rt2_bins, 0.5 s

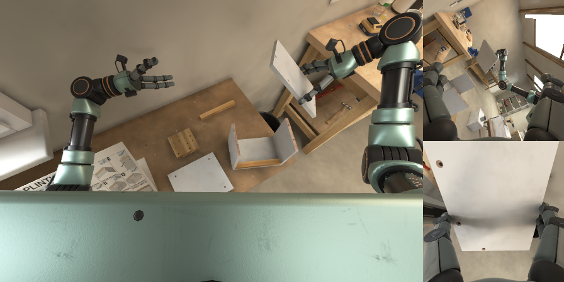R 537 -300 365, 4 63 -78, 95 -27 -17, 126, tips 0 -81 142, 12 81 142, -12 81 142. L 521 139 433, 23 -97 12, -49 -1 87, 126, tips 0 90 136, 12 -88 137, -12 -88 137. Base. Camera 117 -1 820, 42 0 -91, 1 -100 0

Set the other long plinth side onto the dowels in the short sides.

0 128 130 129 128 127 128 0 128 128 128 128 128 128 128 128 128 127 130 128 128 128 128 0 128 128 128 128 128 128 128 128 128 59 217 141
